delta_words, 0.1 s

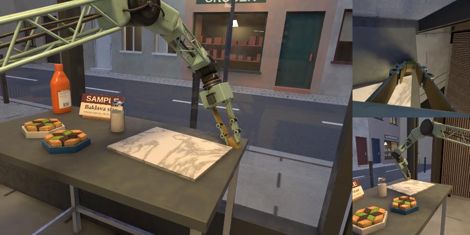R 267 382 1015, 38 86 -33, 66 -50 -56, 37. Base. Camera 420, 1 28 96, 100 -5 0

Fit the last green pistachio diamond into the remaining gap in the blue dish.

R right 0 close 4 B500500500
